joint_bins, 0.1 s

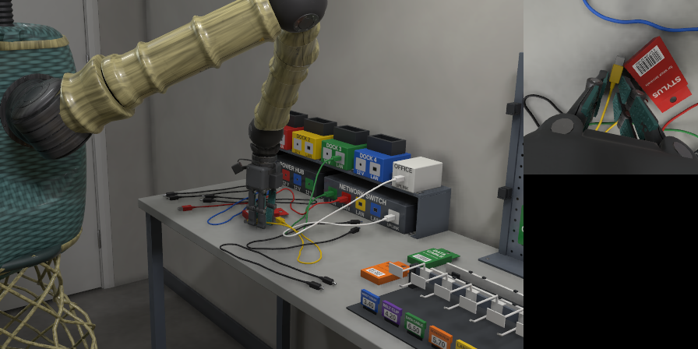R joints 125 35 32 123 -77 -44 -42, 599 -176 821, -2 6 -100, 95 32 0, 21. Torso joints 601. Base. Camera -366 -1544 1413, 56 79 -27, 82 -58 0

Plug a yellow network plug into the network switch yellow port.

128 128 128 128 128 128 128 0 128 128 128 128
